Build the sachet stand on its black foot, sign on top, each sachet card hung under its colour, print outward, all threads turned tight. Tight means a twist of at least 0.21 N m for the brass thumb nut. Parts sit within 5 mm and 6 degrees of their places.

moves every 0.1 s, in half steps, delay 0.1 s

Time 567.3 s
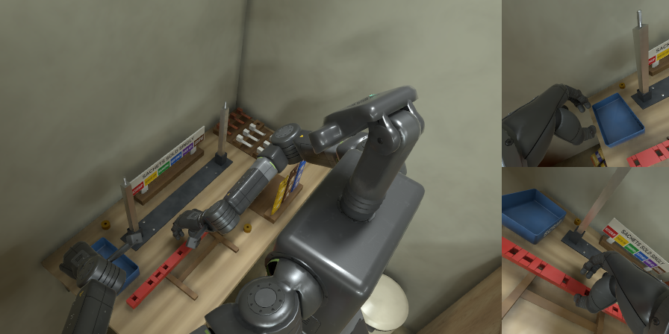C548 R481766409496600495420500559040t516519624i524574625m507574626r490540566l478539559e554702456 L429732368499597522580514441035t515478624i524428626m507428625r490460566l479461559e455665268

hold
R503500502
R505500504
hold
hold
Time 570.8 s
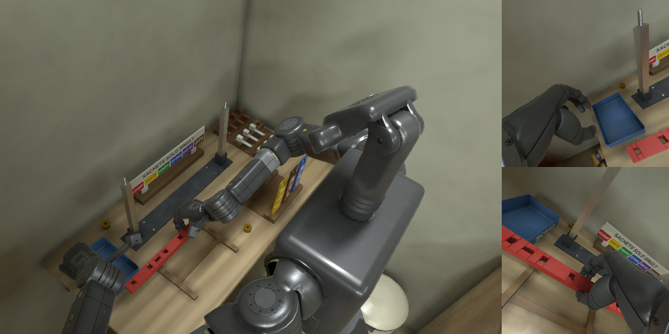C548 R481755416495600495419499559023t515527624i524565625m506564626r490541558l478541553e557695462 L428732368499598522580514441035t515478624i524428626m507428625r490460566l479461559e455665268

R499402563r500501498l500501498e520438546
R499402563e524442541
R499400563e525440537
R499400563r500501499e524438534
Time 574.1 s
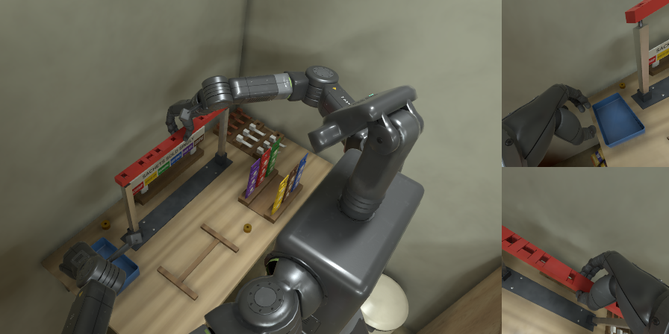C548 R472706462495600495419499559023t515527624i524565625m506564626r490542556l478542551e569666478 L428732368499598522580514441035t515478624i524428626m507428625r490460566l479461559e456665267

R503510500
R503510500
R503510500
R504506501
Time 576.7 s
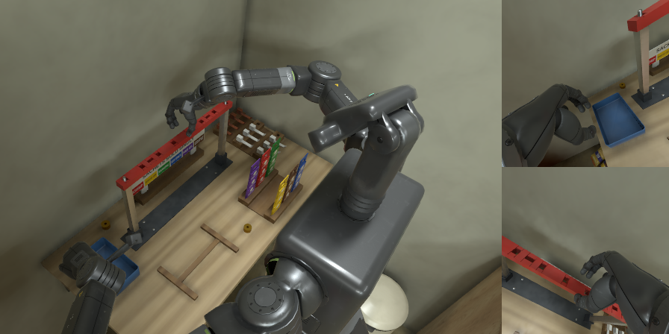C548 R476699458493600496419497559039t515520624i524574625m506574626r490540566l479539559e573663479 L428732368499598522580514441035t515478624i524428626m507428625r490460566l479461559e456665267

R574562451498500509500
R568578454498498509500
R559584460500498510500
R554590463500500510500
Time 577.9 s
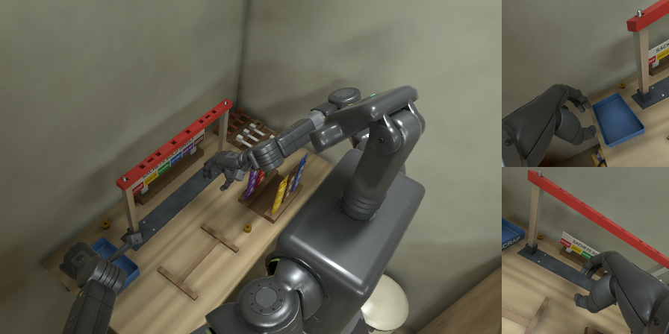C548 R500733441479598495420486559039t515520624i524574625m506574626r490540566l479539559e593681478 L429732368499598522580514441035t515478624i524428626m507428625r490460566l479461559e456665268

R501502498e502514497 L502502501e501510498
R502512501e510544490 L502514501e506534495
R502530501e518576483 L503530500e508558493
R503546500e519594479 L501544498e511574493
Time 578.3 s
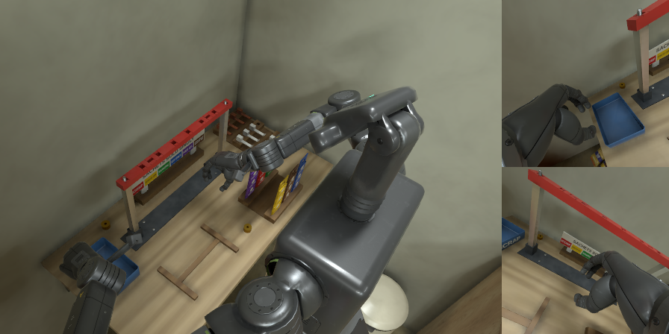C548 R500735441479598495420486558039t515520624i524574625m506574626r490540566l479539559e595689476 L429734368499597522580514441035t515478624i524428626m507428625r490460566l479461559e456671267

R503556500e517598478 L501554498e509578495
R502556501500500500500e514594478 L502558501e507576498
R500550500e509584482 L502550501500500500500e504568498
R500542500e505574486 L502542501e504560498
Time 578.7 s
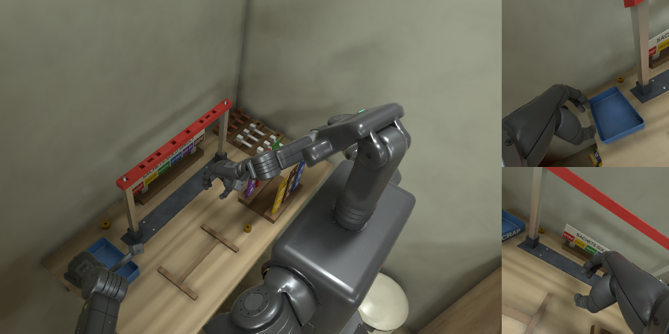C548 R500746441479598494420487558039t515520624i524574625m506574626r490540566l479539559e597708472 L429746368499598522580514441035t515478624i524428626m507428625r490460566l479461559e458686266

R500540500e505572486 L500540500e502558497
R502542501e505574486 L500542500e502560497
R500542500e505578484 L502542501e504562498
R500540500e505580481 L502540501e504562498
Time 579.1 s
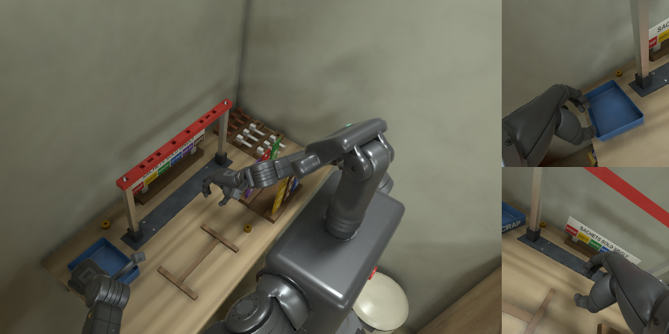C548 R500755440479598494420486558039t515520624i524574625m506574626r490540566l479539559e598723469 L429755368500598522580514441035t515478624i524428626m507428625r490460566l479461559e459698265

R500532500e502580478 L500530500e505560496
R502516501e502568478 L500514500e505546496
Re502542481 Le504526498
hold
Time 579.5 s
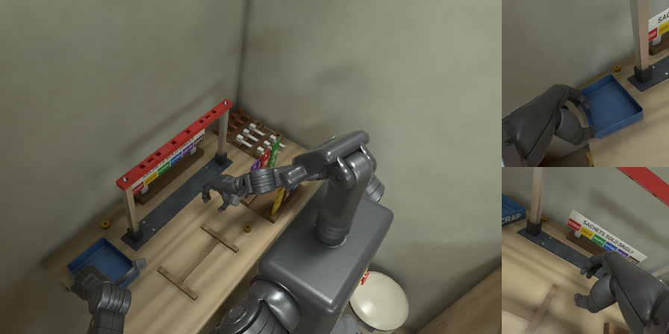C548 R500760441479598494420486558039t515520624i524574625m506574626r490540566l479539559e599736465 L429760368500598522580514441035t515478624i524428626m507428625r490460566l479461559e459708265

L502498501
hold
hold
L497500518499510504500t500502500i499498500m499498500
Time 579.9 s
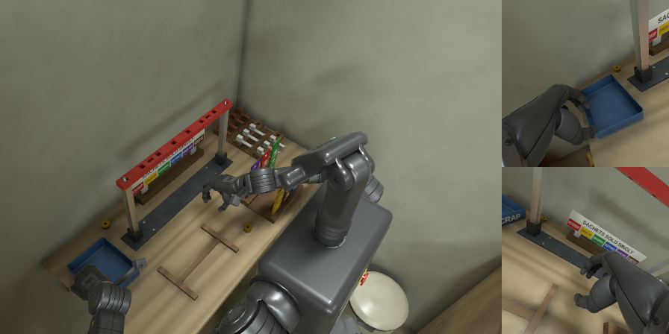C548 R500760440479598494420486558039t515520624i524574625m506574626r490540566l479539559e599736464 L429760368499598522580514441035t515478624i524428626m507428625r490460566l479461559e460708265

L493500532498522506500
L489500547495532509500m500498500
L487500553493536509500
L486500557494540511500
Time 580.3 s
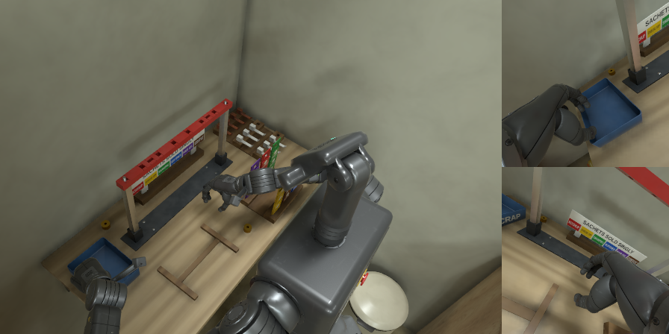C548 R500760440479598494420486558039t515520624i524574625m506574626r490540566l479539559e599736464 L427760375498598520569516429038t515480624i523426626m506426625r490460566l479461559e456711271

L487500556494540511500
L487500556494540511500
L487498556494540511500
L487498556494540511500
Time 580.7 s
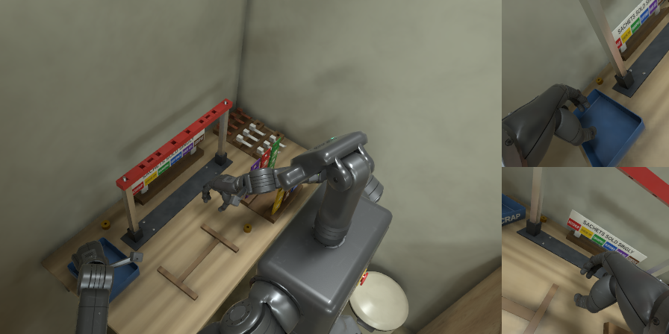C548 R500760441479598494420486558039t515520624i524574625m506574626r490540566l479539559e599736464 L424760387496599516542516411038t515480624i523426626m507426625r490460566l479461559e451712281

L488498554494540511500
L488500554494540511500
L488500551494540511500
L489500550496540512500
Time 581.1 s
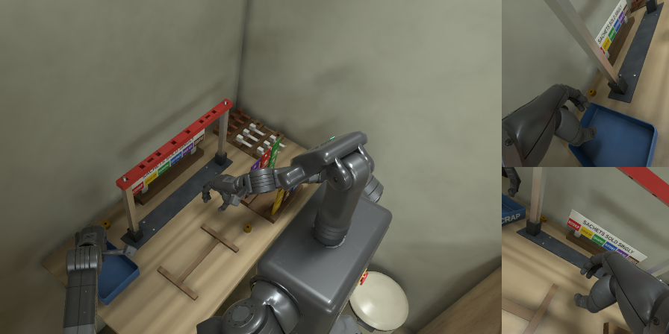C548 R500760441479598494420486558039t515520624i524574625m506574626r490540566l479539559e599736464 L422760397494599514518515403038t515480624i523426626m507426625r490460566l479461559e447713293

L490500545496540512500
L490500543494540511500
L491500541494540511500
L492500539494538511500
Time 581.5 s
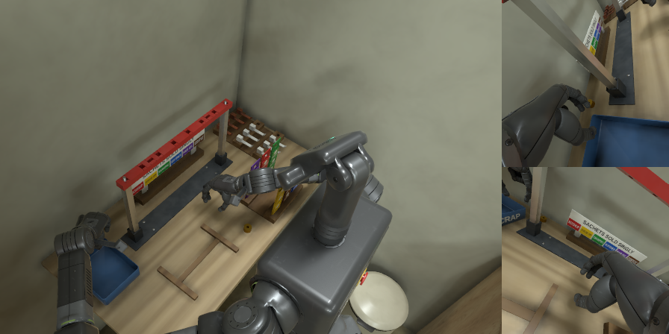C548 R500760441479598494420486558039t515520624i524574625m506574626r490540566l479539559e599736464 L420761407491599513489511401038t515480624i523426626m507426625r490460566l479461559e445713306

L492502539494538511500
L486506555496538512500
L483512571496540512500
L485520569494540511500
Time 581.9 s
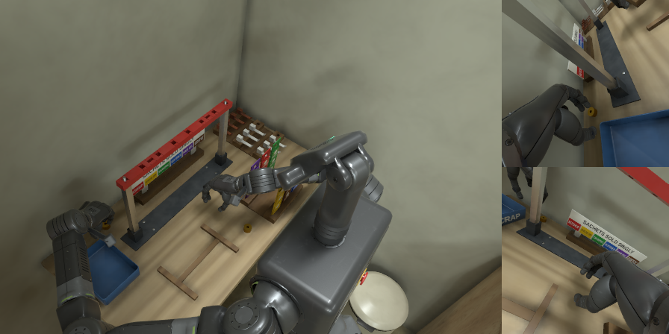C548 R500760441479598494420486558039t515520624i524574625m506574626r490540566l479539559e599736464 L417762417487598512462506408038t515480624i523426626m507426625r490460566l479461559e445713324

L490526553494538511500
L493538532495528509500
L495544519498516506500
L497534508
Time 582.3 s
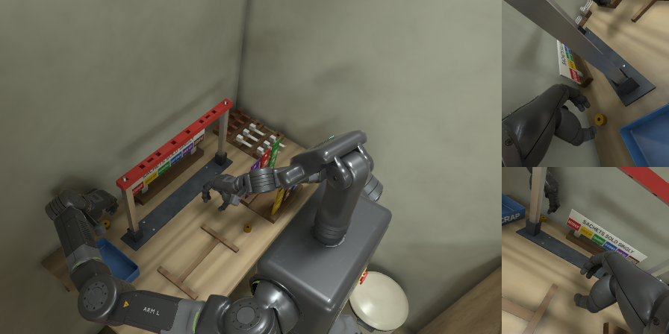C548 R500760441479598494420486558039t515520624i524574625m506574626r490540566l479539559e599736464 L415769427484598512442501419038t515480624i523426626m507426625r490460566l479461559e450712342

hold
L500500497
hold
hold
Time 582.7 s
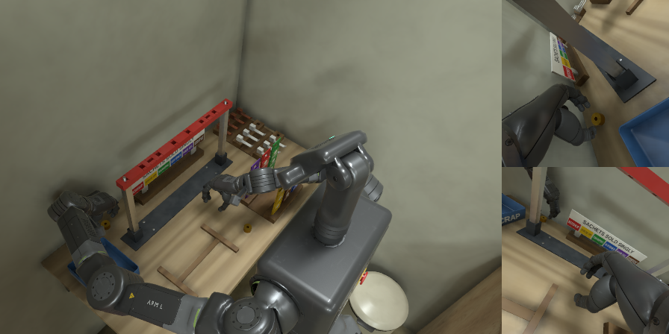C548 R500760441479598494420486558039t515520624i524574625m506574626r490540566l479539559e599736464 L415772428483598512441500419038t515480624i523426626m507426625r490460566l479461559e451713343

hold
hold
L501498496
hold
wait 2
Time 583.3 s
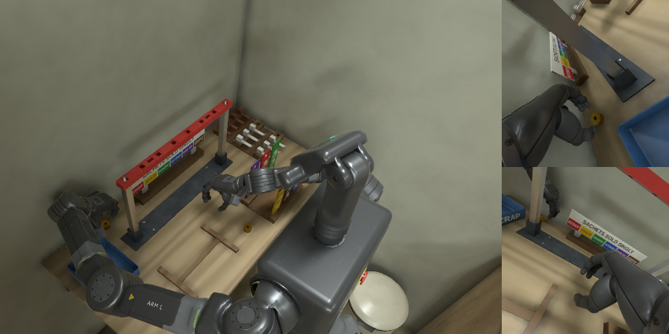C548 R500760441479598494420486558039t515520624i524574625m506574626r490540566l479539559e599736464 L415772427483598512441500419038t515480624i523426626m507426625r490460566l479461559e450713343

L501510498
L502522497
L504530498
L501528498
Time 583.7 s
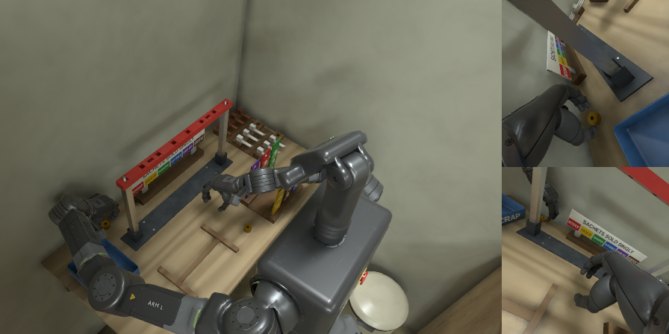C548 R500760441479598494420486558039t515520624i524574625m506574626r490540566l479539559e599736464 L415776427483598512441500419038t515480624i523426626m507426625r490460566l479461559e452715344

L501518498
hold
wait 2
Lt500497500i500504500m500503500
Lt500491500i500510500m500508500
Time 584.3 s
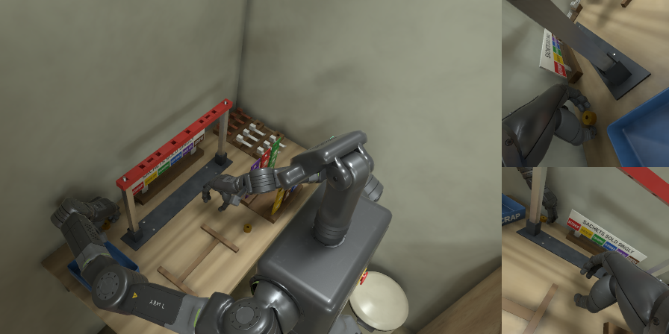C548 R500760441479598494420486558039t515520624i524574625m506574626r490540566l479539559e599736464 L415779427483598512441500419038t515480624i523426626m507426625r490460566l479461559e453715345

Lt500494500i500504499m500506500
Lt500493499i500504499m500503499r500500499
Lt501487497i500507498m499506498r500500497l500499498
Lt502480494i499511498m499509497l501500497
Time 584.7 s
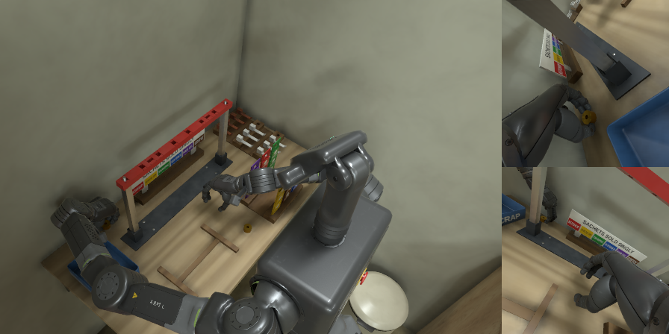C548 R500760441479598494420486558039t515520624i524574625m506574626r490540566l479539559e599736464 L415779427483598512441500419025t515472624i523433625m507433625r490460565l479461559e452715345

Lr500500497l501500497
Lt502482494i498510497r500500497l501499498
L501494498m500508497r500500497l501500498
L501474498i499511497r500500497l500500498
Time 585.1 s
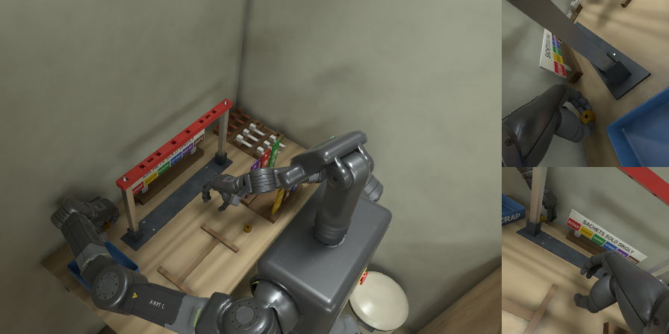C548 R500760441479598494420486558039t515520624i524574625m506574626r490540566l479539559e599736464 L415779427483598512441500419021t515470624i523434625m506434625r490460562l479460556e452715345

L501450498r500500497l500500498e483478479
L505436491503496500500
L507438481502488497500r500499498l500499498
L512452471502476494500
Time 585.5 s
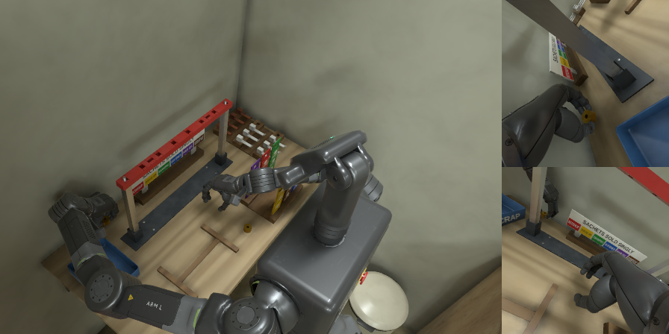C548 R500760441479598494420486558039t515520624i524574625m506574626r490540566l479539559e599736464 L416769426483598513443501418021t515470624i524435625m506434625r490460559l479460553e448712337

L514464468505466491500
L518474463506462489500r499499499l500499499
L521472460507462491500
L522472459507462491500
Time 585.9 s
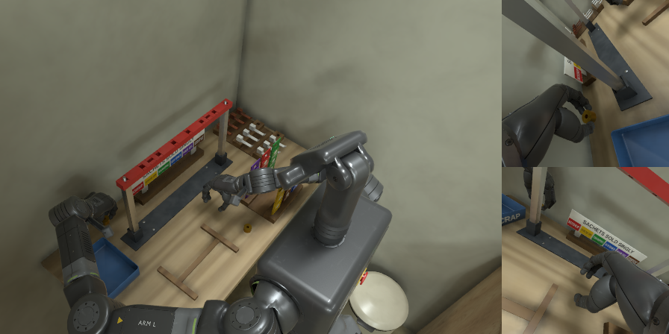C548 R500760441479598494420486558039t515520624i524574625m506574626r490540566l479539559e599736464 L418763420486598512463506407021t515470624i524435625m506434625r490459557l478459552e445713320

L521472460506460489500t501483495r500499499l500499499
L521474460507460488500
L522476462507460488500e499486436
L521476460506462489500
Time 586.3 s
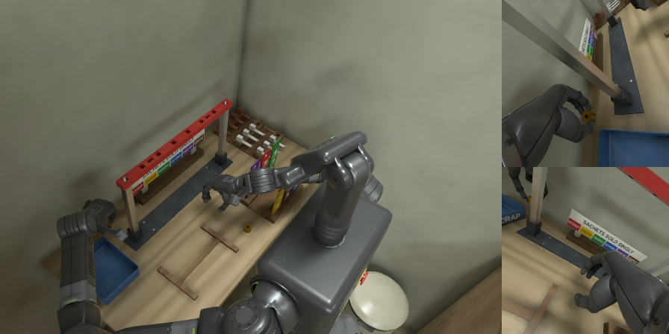C548 R500760441479598494420486558039t515520624i524574625m506574626r490540566l479539559e599736464 L422758412490599513490512401021t515470624i524435625m506434625r490458556l478458551e444711306

L521476460506460489500
L521478460506460489500
L522478459506462489500
L521480456506462489500
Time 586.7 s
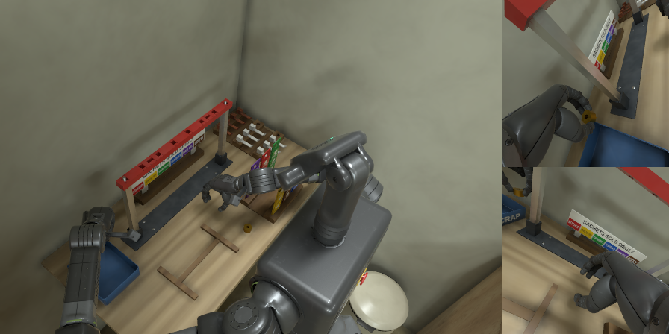C548 R500760441479598494420486558039t515520624i524574625m506574626r490540566l479539559e599736464 L426754404493599515518516403021t515470624i524435625m506434625r490458556l478458551e446710295

L521482456506460489500
L523486457506460489500
L523486457506460489500
L523488454506462489500
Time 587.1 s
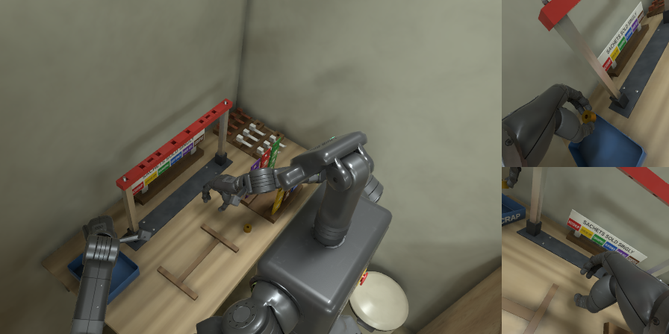C548 R500760441479598494420486558039t515520624i524574625m506574626r490540566l479539559e599736464 L430750395495598517545517412021t515470624i524435625m506434625r490458556l478458551e449710285

L523488454506462489500
L524490456504462488500
L523488457504462488500
L519490462505466491500
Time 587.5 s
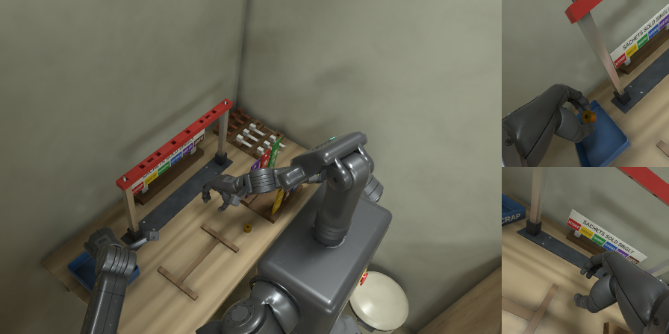C548 R500760441479598494420486558039t515520624i524574625m506574626r490540566l479539559e599736464 L435748386498598520568516429021t515470624i524435625m506434625r490458556l478458551e452710278

L516492469503472492500t503482494i498511496r500499499
L511494483504482495500
L505496494
hold
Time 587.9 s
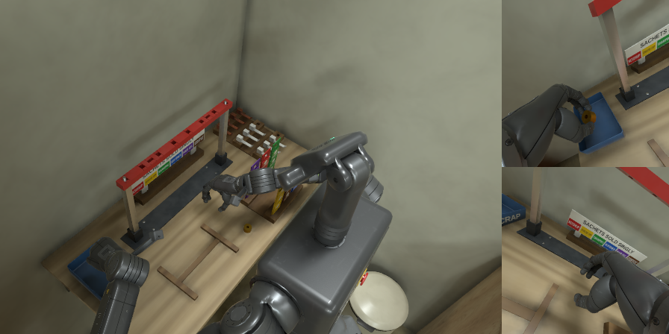C548 R500760440479598494420486558039t515520624i524574625m506574626r490540566l479539559e599736464 L437747380499597523580515442020t515470624i524435625m506435624r490457556l478458551e453710276

hold
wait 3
L500500503
hold
hold
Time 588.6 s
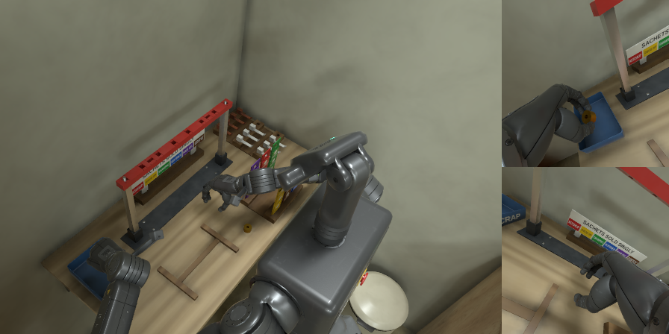C548 R500760441479598494420486558039t515520624i524574625m506574626r490540566l479539559e599736464 L437747381499597523580515442020t515470624i524435625m506435624r490457555l478458551e453710276

hold
R500496500 L501496498
R500488500502500501500e503502487 L503488500e504498501
R500474500e507498475 L502472501e510496503
R502458501e507488468 L502456501e515488504
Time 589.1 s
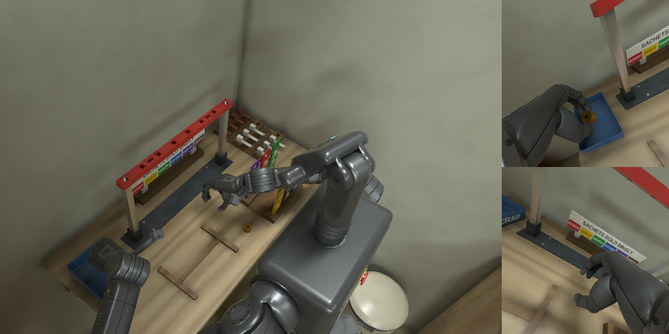C548 R500758441479598495420486558039t515520624i524574625m506574626r490540566l479539559e599736462 L437745381499597523580515442020t515470624i524435625m506435624r490457555l478458551e454710276

R502448501e504482468 L501448498499500502500e515480504
R502442501e500476470 L501442498e514476505
R501446498e501472476 L500444500e514474505
R500452500e502470478 L500450500e512472504
